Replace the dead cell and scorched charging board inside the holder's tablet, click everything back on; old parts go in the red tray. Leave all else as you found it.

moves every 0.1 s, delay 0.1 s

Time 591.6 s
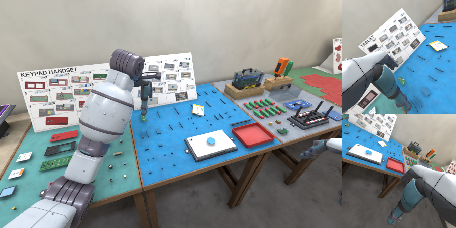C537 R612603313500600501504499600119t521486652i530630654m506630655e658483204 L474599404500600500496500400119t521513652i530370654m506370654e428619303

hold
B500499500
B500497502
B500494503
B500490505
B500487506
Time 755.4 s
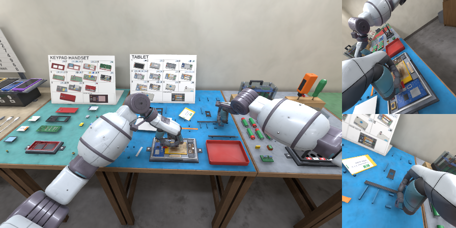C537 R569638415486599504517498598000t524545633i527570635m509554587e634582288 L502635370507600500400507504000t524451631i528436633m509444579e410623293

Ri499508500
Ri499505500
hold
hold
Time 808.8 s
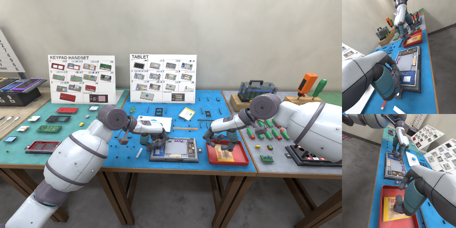C537 R550628362497600492415502553007t524538634i526576636m508554593e651574272 L487635369516599503413516453000t524450628i530434634m509444579e394630275

R486501504502519499500t500497500i500499500m500500501
R487501504502518499500t500499500m500500501
R486501504502518499500t500503500m500500501
R486502504502519499500t500505500
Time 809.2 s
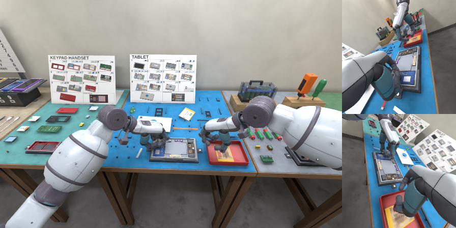C537 R545628363497600495432502574007t524537634i526575636m508554593e650574272 L487635369516599503413516453000t524450628i530434634m509444579e394630275

R486502504502519499500t500501499i500498499m500500499
R487502504502519499500t501503499i501496499m500500497
R486501504502518499500t500502500i500499500m500500499e490507511
R485501504502518499500t500502500i500499500
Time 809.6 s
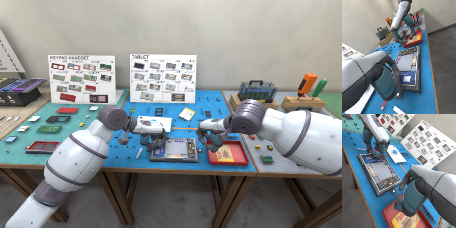C537 R539628364497600498452500588003t524540633i527573635m509554592e648577275 L487635369516599503413515453000t524450628i530434634m509444579e394630275

R486501505502519498500i500502501m500500502
R486501504502519498500m500500501
R486501504502519499500i500501500
R486502504501518499500
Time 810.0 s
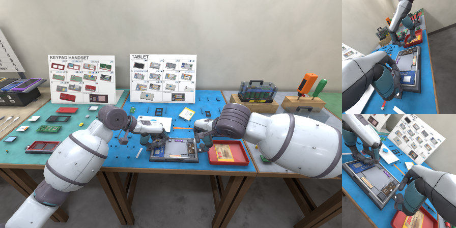C537 R533628366498600502482498598002t524542633i527574636m509554593e640583282 L487635369516599503413515453000t524450628i530434634m509444579e394630275

R486502504501517498500
R488503504501515498500e479508517
R492510503501510499500e486507510
R497515502500505499500
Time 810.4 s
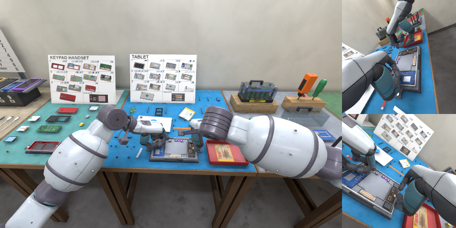C537 R528629367499600504503496600002t524542633i527574635m509554593e632587288 L487635369516599503413516453000t524450628i530434634m509444579e395630275

R499513501
hold
hold
hold
R501505501
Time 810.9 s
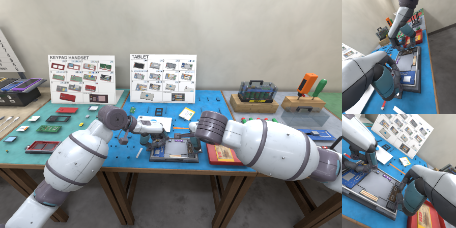C537 R528632367500600503504497600002t524542633i527574635m509554593e631588288 L487635369516599503413516453000t524450628i530434634m509444579e394630275

R501509501
R501511501
R500509502
R500506502500500500500
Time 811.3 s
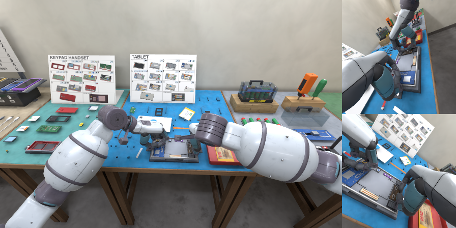C537 R528635367500600503504497600002t524542633i527574635m509554593e631590287 L487635369516599503413516453000t524450628i530434634m509444579e394630275

hold
R500502501
Rt500501500i500499500
Rt500505500i500496500
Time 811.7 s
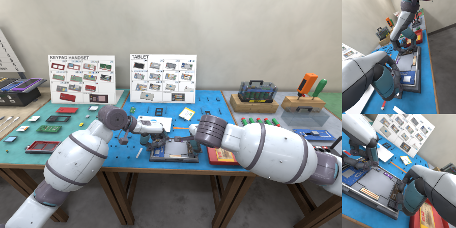C537 R528635367500600504504496600002t524542633i527574635m509554593e631590287 L487635369516599503413516453000t524450628i530434634m509444579e394630275

hold
Ri501496501
Rt500498500i501496500
Ri501495500
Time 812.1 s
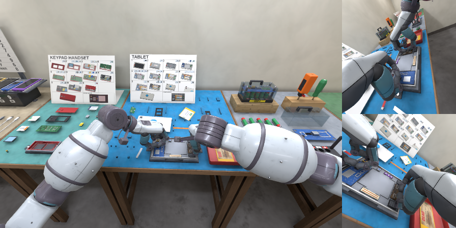C537 R528635367500600504504496600000t524545633i527570635m509554593e631590287 L487635369516599503413516453000t524450628i530434634m509444579e394630275

Rt500499500i499500500
Rt500503499i500499499m500500499 Lt500501502
Rt500506498i500497498m500499496
Rt501507497i501495497
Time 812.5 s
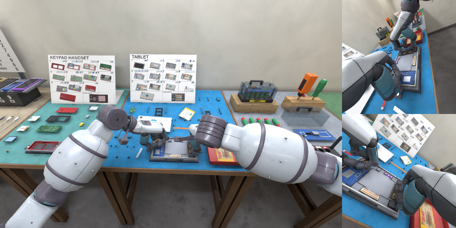C537 R528635367500600504504496600000t524544633i527568635m509554592e631590287 L487635369516599503413516453000t524450628i530434634m509444579e394630275

Rm500500496
R500500502m500500496
R500498501m500500496
R500496501m500500496
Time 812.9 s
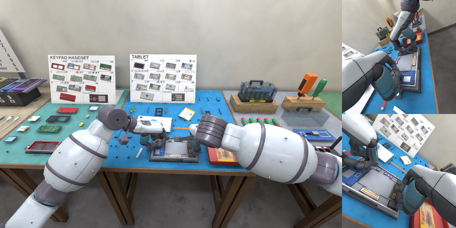C537 R528635367500600504504496600000t524544633i527568635m509554587e631590287 L487635369516599503413516453000t524450628i530434634m509444579e394630275

R500496502
R500496502m500500496
R500496502 Lt501500502
R501496502m500500496
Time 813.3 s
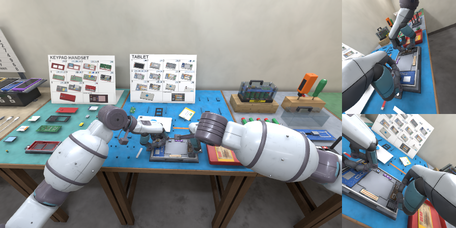C537 R528633367500600504504496600000t524544633i527568635m509554583e631589288 L487635369516599503413516453000t524450628i530434634m509444579e394630275

R501497502
R500499501m500501498
hold
Rm500502499
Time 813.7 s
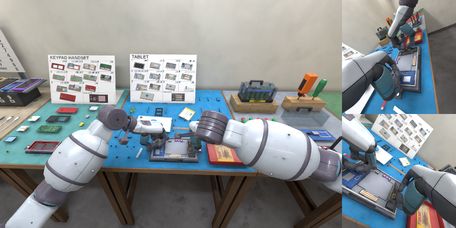C537 R528631367500600504504496600000t524544633i527568635m509554579e631589288 L487635369516599503413516453000t524450628i530434634m509444579e394630275

R500501502
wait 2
R507493501 L501498501
R515487500500500501500e514487493 L500486504500499500500
R531488499499500502500 L494482514501495502500t500503502i499499500m500501503
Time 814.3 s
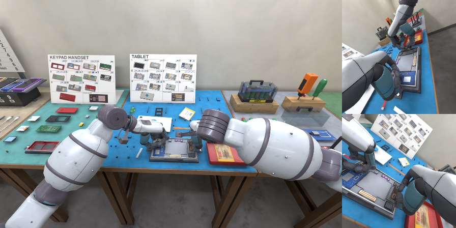C537 R531628366500600504504496600000t524544633i527568635m509556579e634586286 L487633369516599503413515453000t524451630i530435634m509444579e395629275

R544495496499499503500 L488485523502489505500t500507502i499492501m500500507
R552501495499499503500 L484493530503485506500t499511503i498488502m500503511
R553501496499499504500e537482460 L483498534503484507500t500508502i498490502m500501510
R553501496498499504500e535479460 L481500536503484508500i498495501m499500507
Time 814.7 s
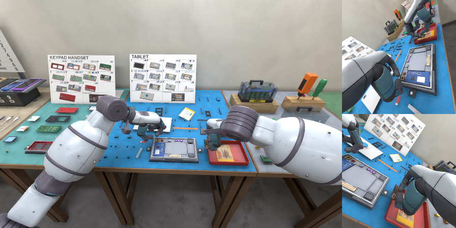C537 R548627365497600503503498600000t525544633i527568635m509556579e644582276 L482629380508599507421511440002t524458632i528426635m509446587e394626280

R553500497499499503500e531479460 L481500536503484509500t500501500i499499500m499499504
R550501496499499503500e527481461 L481499536504484509500t500499500m500499502
R546501496499499503500e522482466 L482499536504483508500i500501499
R533506497499500502500 L482501536504483508500i500501500
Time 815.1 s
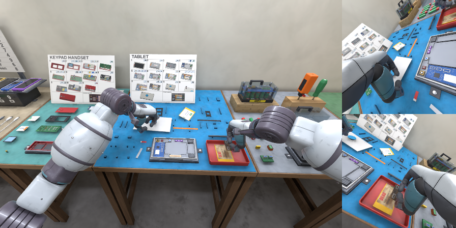C537 R569627363492600501501499600000t525544633i527568635m509556579e657574259 L473629395495599512436505424005t524460633i527423636m508446593e397623286

R520509499 L482501537504484509500
R508508500 L481500537504484509500i500501500
L481500537504483509500t501499501
L481500536503483509500i500501500
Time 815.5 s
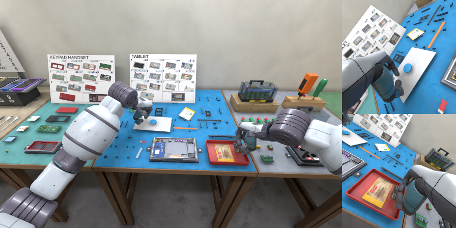C537 R577630362491600500501500600000t525544633i527568635m509556579e662570251 L465629410480597513455503411004t524460633i527424636m509446593e403619293

L482500537503484508500t500499500
L482500537504484508500
L482501537504484509500
L482500537504484509500
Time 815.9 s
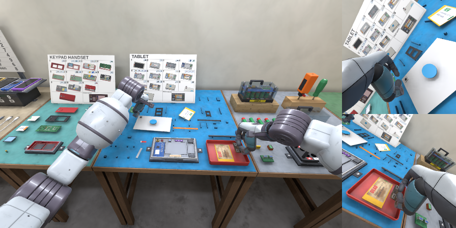C537 R577630362491600500501500600000t525544633i527568635m509556579e662571251 L456629426467594510477502403003t524458633i527425636m509445593e410614301

L483500537504484509500
L485502531504486508500
R500500500500500501500 L488504524503489506500
L493511515502494504500
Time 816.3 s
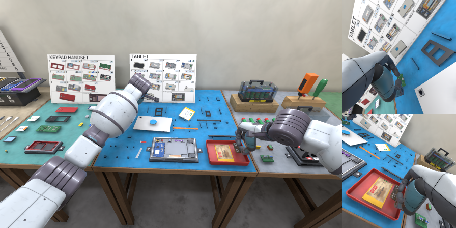C537 R577630362491600500501500600000t525544633i527568635m509556579e661571251 L449629439456589505499505400003t524458633i527425636m509445593e420607310

L497516506
L500513501
hold
L500500500
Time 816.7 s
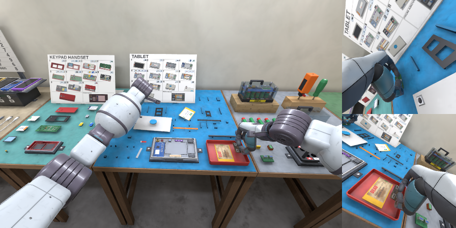C537 R577630362490600500502500600000t525544633i527568635m509556579e662570251 L448634442453588504502506400003t524458633i527425636m509445593e424606312

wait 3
R500499499 L500500499
hold
hold
L500500499
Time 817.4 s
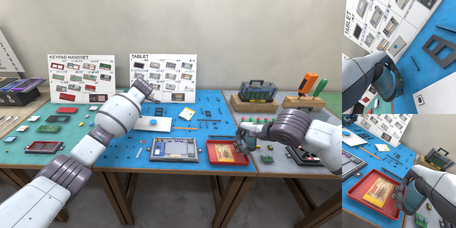C537 R577629362490599500502500600000t525544633i527568635m509556579e662570251 L447634442453588505502506400003t524458633i527425636m509445593e424606311

hold
L500500500
R500504500
R500512500
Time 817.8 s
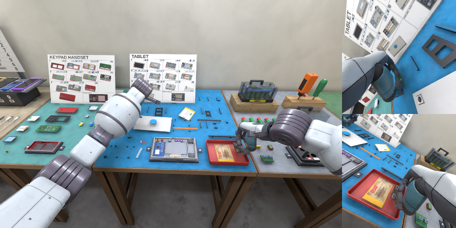C537 R577629362490599500501500600000t525544633i527568635m509556579e662570251 L447634442453588504502506400003t524458633i527425636m509445593e424606311

R500517499
R501516499500500499500
R501512500
R500510500
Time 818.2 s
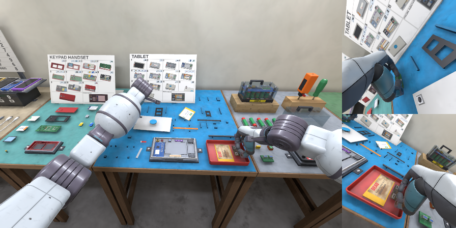C537 R577635362491600500501500600000t525544633i527568635m509556579e661572251 L447634442453588504502506400003t524458633i527425636m509445593e424606311

R500507500t500503499i501497499
Rt499500500i500499500
R501502500t500499500i500501500
hold
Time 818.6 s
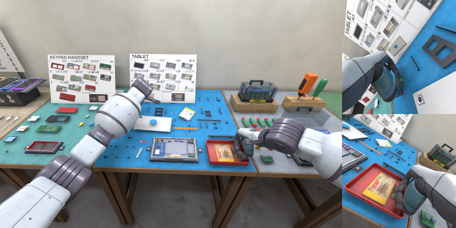C537 R577638362491600501501500600000t524544633i528568635m509556579e661574251 L448634442453588504502506400003t524458633i527425636m509445593e424606312

Rt501498500i500502500
Rt500498500i499502500
Rt500498500i499503500
Rt500499500
Ri500501500
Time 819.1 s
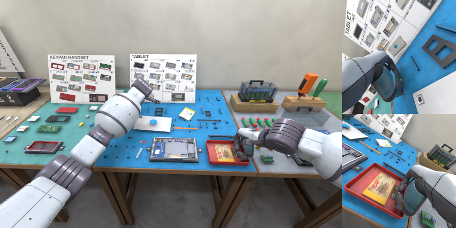C537 R577638362491600501501499600001t525542633i527571635m509556578e661574251 L448634442453588504502506400003t524458633i527425636m509445593e424606312

hold
hold
Rt500501500
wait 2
R500488500
R498475503500499501500t500499500i500501500
R491473514501495501500t500496500i499506500m500499504e497492512
R483482525501490500500t500492500i499510500m500498508
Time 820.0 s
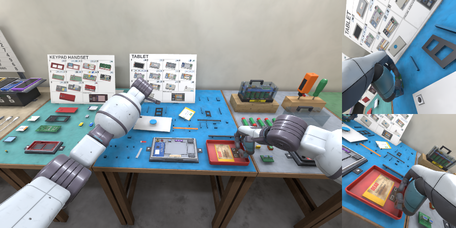C537 R576631363490600501500499600002t525542633i527572635m509556579e661571253 L447634442453588504502506400003t524458633i527425636m509445593e424606311

R475491536502486500500t500489502i499512500m500498509
R471498541503484500500t500488502i499512500m500499509
R470500543504483501500t499488501i498511500m500500506
R470500543504483501500t499489504i498511505m500501504e476506536
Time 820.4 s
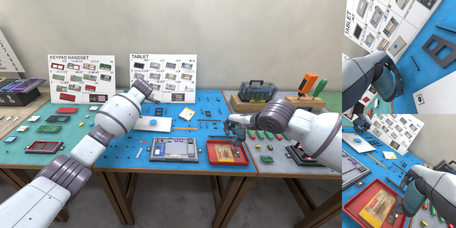C537 R567628376491600502482497598017t525532635i526584635m509554588e655574263 L448634442453588504502506400003t524458633i527425636m509445593e424606311

R470500543505483501500t497491507i498508508m500501502
R470500543505483501500t497495506i498506508
R470500543504483501500t498498503m500500501
R471500543504484501500t500499502i499502502
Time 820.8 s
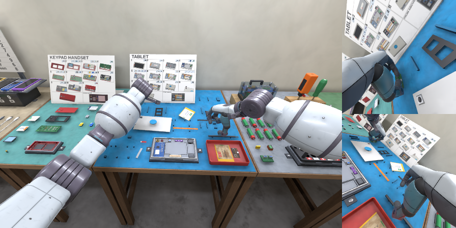C537 R555628394489599505458491590035t522520641i523596643m509554592e644577279 L448634442453588504502506400003t524458633i527425636m509445593e424606311

R471500543504484501500t501499502
R470501543505483500500e460502536
R470499543505483500500
R471499543504484500500t500499500
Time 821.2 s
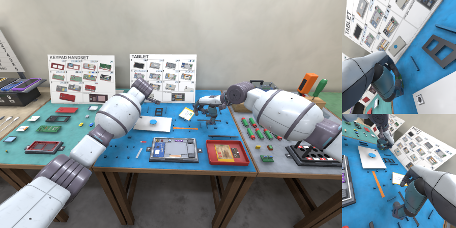C537 R542628413487599507438486577037t522519643i522598644m509554593e628579295 L447634442453588504502506400003t524458633i527425636m509445593e424606311

R472501541504485501500
R474501537504486501500
R483506525503490500500
R491510513502495499500
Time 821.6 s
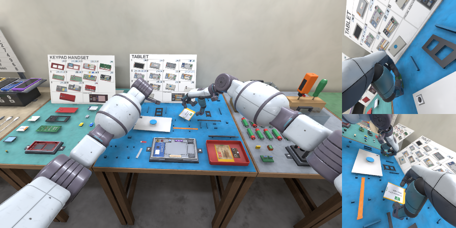C537 R530628430484598508422482560038t522518643i522598645m509554593e606580309 L448634442453588504502506400003t524458633i527425636m509445593e424606311

R498508505
R500503501
R501500500501500500500
hold
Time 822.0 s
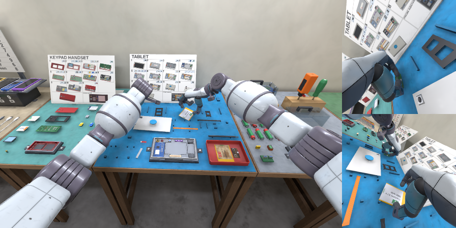C537 R528631434484598509419482556038t522518643i522598645m509554593e599581312 L447634442453588504502506400003t524458633i527425636m509445593e424606311

hold
R500505499
R500510499
R499511500
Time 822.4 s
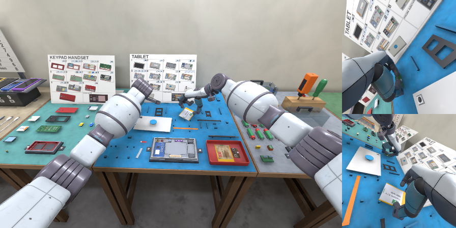C537 R528632434484598509419482556038t522518643i522598645m509554593e599582312 L448634442453588504502506400003t524458633i527425636m509445593e424606311

R499508501
R499504501
R499503500
hold
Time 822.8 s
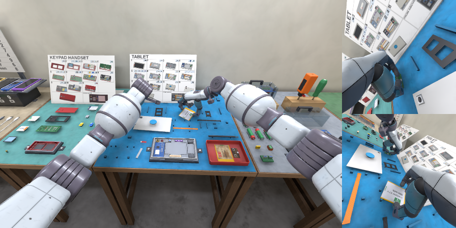C537 R528635434484598509419482556038t523518643i522598645m509554593e598583312 L448634442453588504502506400003t524458633i527425636m509445593e424606312

Rt501502497i501498497
Rt500502500i500498500
Rt501507499i501493499m500500498
Rt501509499i501492499m500499496
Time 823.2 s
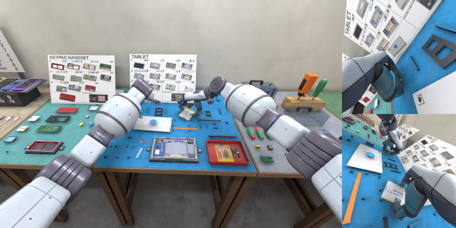C537 R528635434484598509419482556036t523519641i523597643m509554593e598583312 L448634442453588504502506400003t524458633i527425636m509445593e424606311

Rt501506498i501495498
Rt500504499i500497499m500500496
Rm500500497
Rt500505499i501495499m500501497
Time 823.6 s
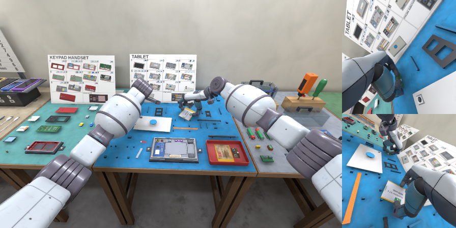C537 R528635434484598509419482556033t523521641i523595643m509554588e598583312 L447634442453588504502506400003t524458633i527425636m509445593e424606311

Rt501506499m500501497
R500498500t501507499i501494499
R500495500i501493498m500500498
R500490501t500508498i501492498m500500498e504493501
R500486500t500509498e505491502
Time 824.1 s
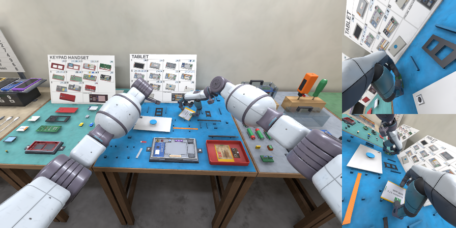C537 R528634434484598509419482556034t523521641i523595643m509555584e599582312 L448634442453588504502506400003t524458633i527425636m509445593e424606311

R500483500e504491501
R501482500t500511498i501490498m500500498
R501488500
R500496500t500512497i501489497m500500498
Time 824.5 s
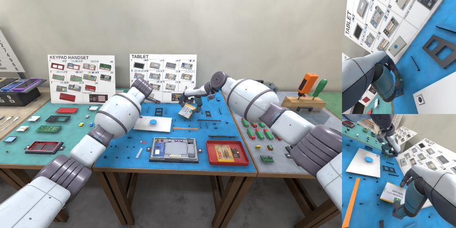C537 R528628434484598510419481556034t523521641i523595643m509555583e600579313 L447634442453588504502506400003t524458633i527425636m509445593e424606311

hold
Rt500513497i502487497m500501498
hold
R500503500
